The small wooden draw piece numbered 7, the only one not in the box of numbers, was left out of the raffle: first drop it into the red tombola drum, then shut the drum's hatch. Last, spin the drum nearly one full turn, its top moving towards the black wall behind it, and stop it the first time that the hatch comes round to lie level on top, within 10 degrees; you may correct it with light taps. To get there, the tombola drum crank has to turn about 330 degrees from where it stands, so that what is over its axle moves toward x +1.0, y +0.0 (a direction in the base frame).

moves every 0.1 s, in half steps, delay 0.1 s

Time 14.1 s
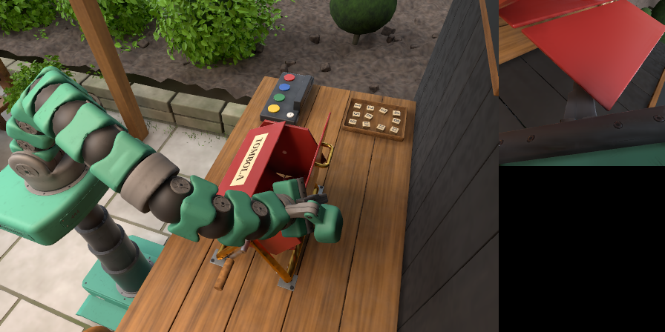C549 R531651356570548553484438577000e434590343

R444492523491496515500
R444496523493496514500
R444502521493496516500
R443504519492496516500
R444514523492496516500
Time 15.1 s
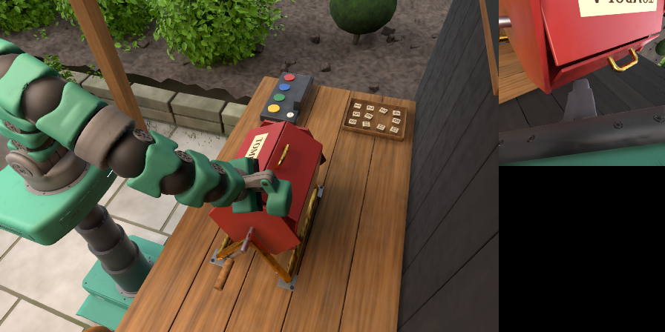C549 R502654367553571546494448585000e420572348

hold
hold
R489486483500500500540
R474476463502500499540
R454486441501496493540
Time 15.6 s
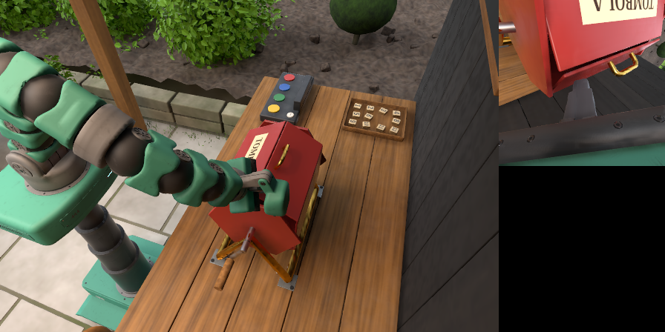C549 R500654366552572546494449586000e419571348

R443508428501494487540
R433530419501492482500
R429546421500490478500
R430554423502490478500
R431558425502490478500
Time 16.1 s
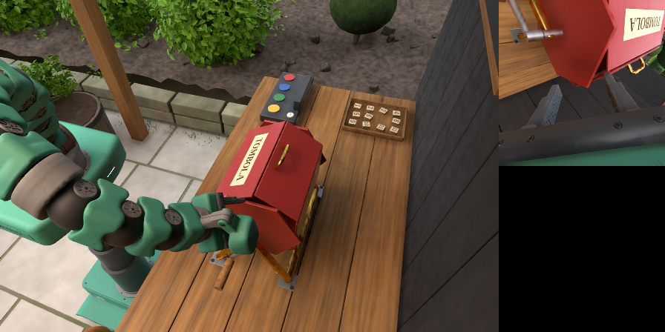C549 R485658347559564550482450585064e401580329

R435568431500490478500e445584438
R443576443501490480500e466584449
R452588455501492482500e481588454
R463592463500494483500e497584460
R471594477500492485500e512584467
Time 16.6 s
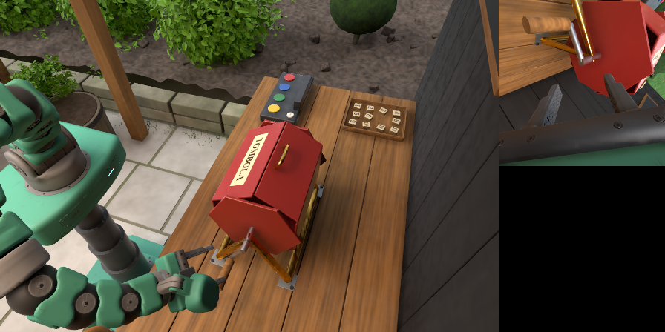C549 R469676331565551556466453582064e387603313

R480594489499494487500e521584472
R493586505500496489500e526580485
R505572517500496494500e533564495
R518550529498498496500e532540504
R525528535
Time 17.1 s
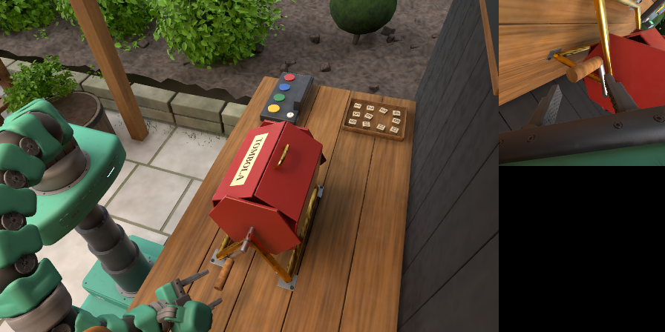C549 R465703329568541561455458579064e393625307

R522514532
R517508526
R511502517
hold
hold
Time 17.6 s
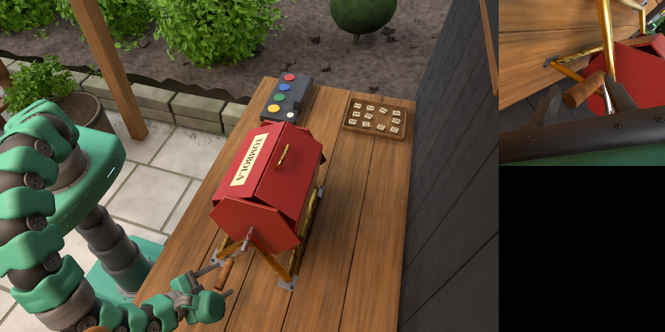C549 R471708336569541560455459579064e398629310

hold
R489490505504502505500
R481480508511506511500
R480474508523514521500
R481468508534520530500
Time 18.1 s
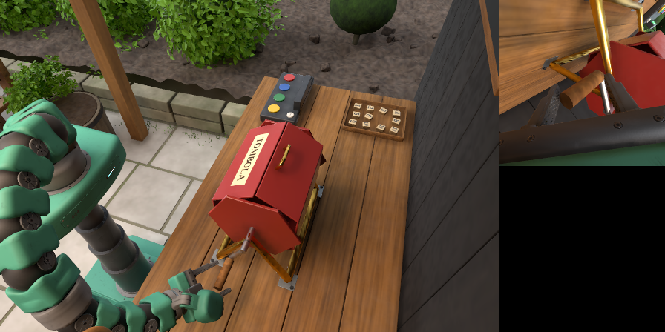C549 R469706337568541561458454578065e396627310

R481460506544528538500
R483450505555534545500
R486442503561540549500
R495436498564544552500
R502430495564548552500
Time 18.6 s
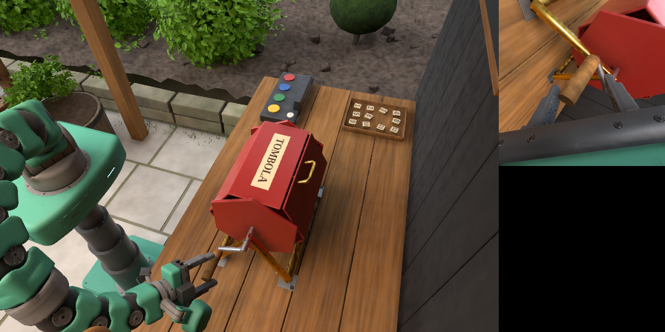C549 R464696338570540559504416553065e389617308

R511428489563550548500
R520424485560550541500
R529428482555548536500
R540436475554546532500
R547442472556546531500
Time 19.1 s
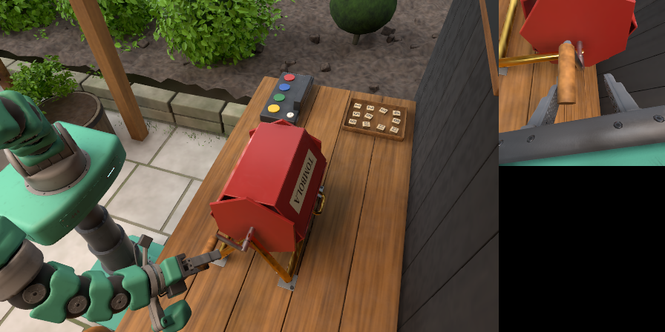C549 R468677334578541548552416487065e385600312

R551452471563546533500
R554462469570544534500
R556484467577544536500
R554508469580542537500
R545528478580540537500
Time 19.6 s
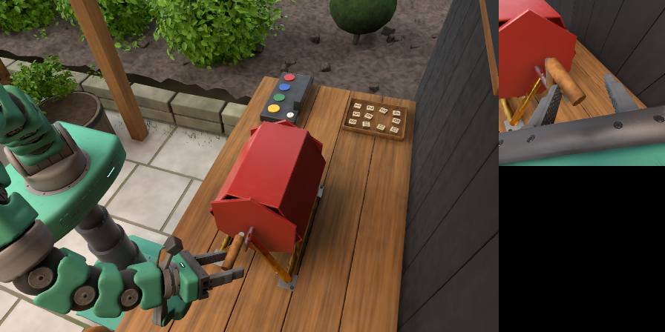C549 R480667327582541540556457429065e396592316

R538536482580540539500
R530542488580540539500
R524548490580542539500
R519552494578542538500
R514554498578540538500
